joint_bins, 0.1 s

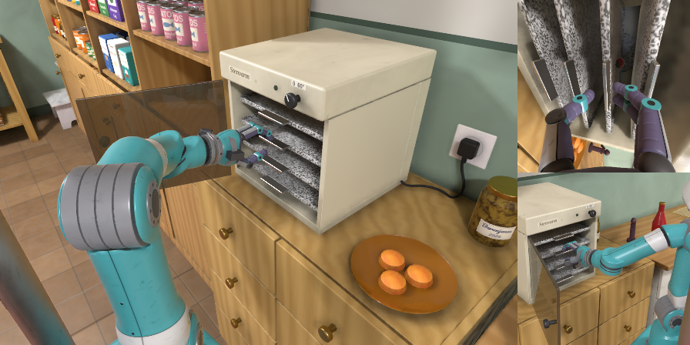R joints -46 -11 127 -107 62 95, 433 128 1024, 95 -16 -26, 26 -4 97, 23, tips 0 -19 122, 10 18 123, -10 18 123. Torso joints 358. Camera -60 -335 1400, 60 58 -55, 68 -73 -3

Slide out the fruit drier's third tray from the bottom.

131 130 126 127 124 129 36 128 129 128 128 127 128 128 127 128 128
